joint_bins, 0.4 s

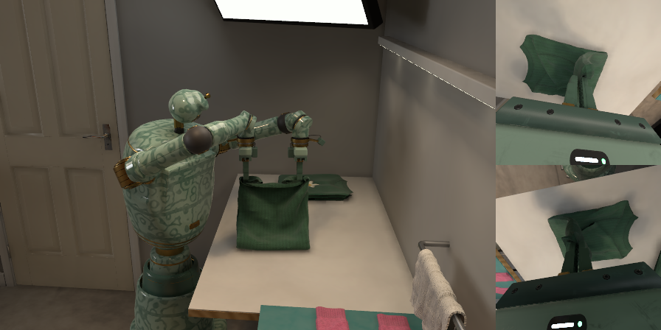R joints 130 -7 -89 93 152 -111 101, 346 101 1071, 5 -7 -100, -57 82 -9, 5. L joints 118 45 -87 97 146 -122 -49, 517 216 1070, 5 -6 -100, 56 -82 8, 6. Torso joints 256. Base. Camera 1361 -1258 1708, -56 76 -33, 81 59 -1

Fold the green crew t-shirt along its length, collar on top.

128 130 128 129 128 128 128 15 128 126 128 126 128 128 127 16 128 128 128 129
